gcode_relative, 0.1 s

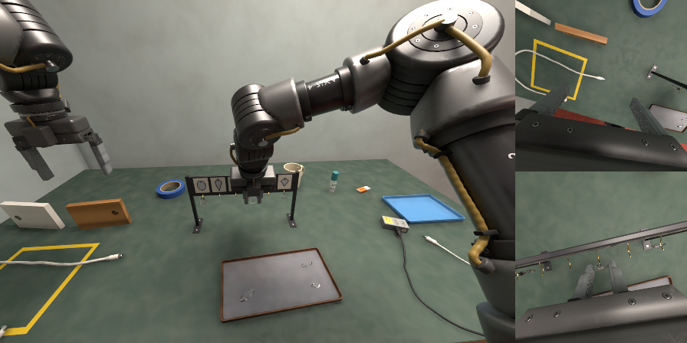R 552 -90 135, 31 -4 -95, -13 -99 0, 27. L 578 317 261, 0 0 -100, 0 -100 0, 110. Base. Camera 139 -18 468, 85 -18 -50, -20 -98 0

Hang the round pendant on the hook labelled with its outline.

T1 G91 G1 X1.3 Y-0.3 Z-0.3 A0.0 B0.0 C0.0 S21.7
